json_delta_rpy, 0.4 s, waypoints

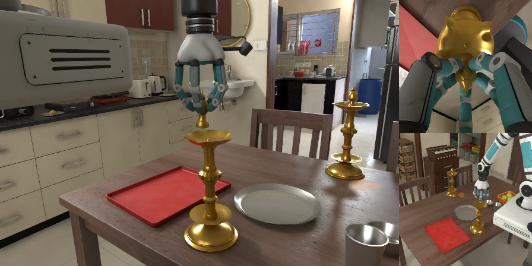R 434 -59 334, 0 0 -100, -93 38 0, 25, tips 0 -20 146, 20 -6 146, 13 17 146, -12 17 146, -19 -6 145. Base. Camera -119 -356 430, 85 47 -25, 48 -88 -3

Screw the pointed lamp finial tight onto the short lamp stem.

{"arm": {"position": {"x": 3.8, "y": -5.2, "z": -5.7}, "grip": 0.06, "thumb": {"thumb_x": 0.0, "thumb_y": 8.6, "thumb_z": -4.9}, "index": {"index_x": -9.8, "index_y": 3.9, "index_z": -5.6}, "middle": {"middle_x": -6.9, "middle_y": -11.0, "middle_z": -6.7}, "ring": {"ring_x": 6.5, "ring_y": -8.1, "ring_z": -5.6}, "little": {"little_x": 8.7, "little_y": 2.8, "little_z": -4.7}}, "base": {"forward": 0.0, "left": -0.1, "turn_left": 0.0}}
